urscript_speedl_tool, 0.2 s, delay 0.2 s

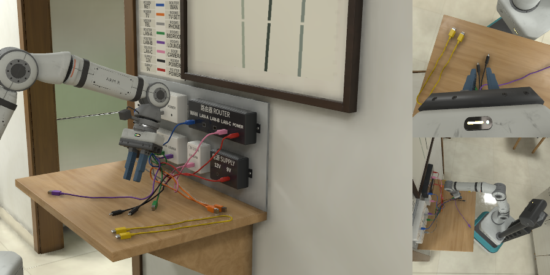R -194 466 1521, -24 90 -37, -84 0 54, 23. Base. Camera 564, 0 23 97, 100 0 0

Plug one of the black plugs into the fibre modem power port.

speedl(in_tool([0.000, -0.005, 0.008, 0.00, 0.00, 0.00]), a=5)
rq_move(203)
set_base([0.000, 0.000, 0.00])
